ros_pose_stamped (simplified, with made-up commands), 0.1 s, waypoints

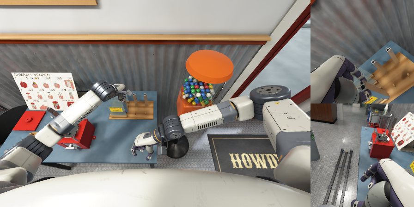R 242 63 259, -44 14 -89, 28 96 2, 28, tips 15 17 125, 15 76 126, 7 43 74, -10 40 66, -21 39 60. L 561 188 268, 0 0 -100, -99 11 0, 8, tips 16 -30 124, 17 -60 126, 6 -45 62, -11 -43 56, -22 -42 51. Base. Head 0 56. Camera 121 0 865, 56 0 -83, 0 -100 0
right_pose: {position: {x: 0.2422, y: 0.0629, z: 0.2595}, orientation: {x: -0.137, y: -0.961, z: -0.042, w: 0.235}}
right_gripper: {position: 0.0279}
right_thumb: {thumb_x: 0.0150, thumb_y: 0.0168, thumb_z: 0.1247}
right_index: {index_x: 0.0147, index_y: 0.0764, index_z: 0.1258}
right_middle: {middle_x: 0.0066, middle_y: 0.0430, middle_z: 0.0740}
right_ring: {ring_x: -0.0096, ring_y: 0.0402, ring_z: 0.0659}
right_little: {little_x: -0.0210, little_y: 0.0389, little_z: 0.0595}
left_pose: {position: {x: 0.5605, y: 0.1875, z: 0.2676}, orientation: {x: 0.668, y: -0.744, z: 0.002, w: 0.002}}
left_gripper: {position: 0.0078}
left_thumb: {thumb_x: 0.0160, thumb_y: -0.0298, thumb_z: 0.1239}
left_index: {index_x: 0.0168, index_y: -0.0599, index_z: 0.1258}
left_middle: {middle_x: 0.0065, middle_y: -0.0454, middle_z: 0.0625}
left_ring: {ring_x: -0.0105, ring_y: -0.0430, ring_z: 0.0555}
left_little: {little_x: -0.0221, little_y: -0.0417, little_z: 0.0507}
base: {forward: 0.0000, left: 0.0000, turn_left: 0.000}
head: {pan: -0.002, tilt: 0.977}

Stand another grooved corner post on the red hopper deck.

right_pose: {position: {x: 0.2416, y: 0.0627, z: 0.2592}, orientation: {x: -0.137, y: -0.962, z: -0.038, w: 0.233}}
right_gripper: {position: 0.0277}
right_thumb: {thumb_x: 0.0150, thumb_y: 0.0166, thumb_z: 0.1247}
right_index: {index_x: 0.0147, index_y: 0.0762, index_z: 0.1258}
right_middle: {middle_x: 0.0066, middle_y: 0.0431, middle_z: 0.0742}
right_ring: {ring_x: -0.0097, ring_y: 0.0403, ring_z: 0.0657}
right_little: {little_x: -0.0208, little_y: 0.0390, little_z: 0.0586}
left_pose: {position: {x: 0.5556, y: 0.2025, z: 0.2776}, orientation: {x: 0.733, y: -0.680, z: 0.002, w: 0.001}}
left_gripper: {position: 0.0000}
left_thumb: {thumb_x: 0.0181, thumb_y: -0.0455, thumb_z: 0.1190}
left_index: {index_x: 0.0186, index_y: -0.0432, index_z: 0.1194}
left_ring: {ring_x: -0.0098, ring_y: -0.0424, ring_z: 0.0560}
left_little: {little_x: -0.0214, little_y: -0.0409, little_z: 0.0515}
base: {forward: 0.0001, left: 0.0006, turn_left: 0.000}
head: {pan: -0.003, tilt: 0.977}
